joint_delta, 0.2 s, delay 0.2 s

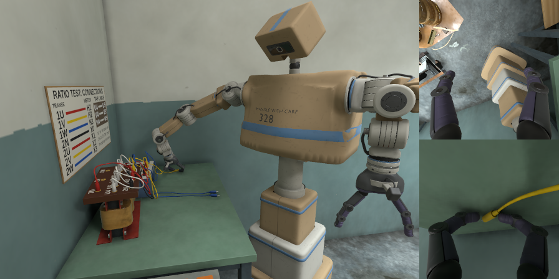R joints 30 69 -68 40 -72 -12 129, 58 -718 1, -50 -21 -84, 39 -92 0, 30, tips 0 -24 130, 0 23 130. L joints 102 60 -104 142 -83 1 -71, 251 330 182, 0 0 -100, 47 -88 0, 126, tips 0 75 146, 0 -74 147. Torso joints 532. Base. Camera 880 400 531, -69 -69 -23, -70 71 -3

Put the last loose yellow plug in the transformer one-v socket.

R500498499498501500499491t500505501i500496501 B500500500
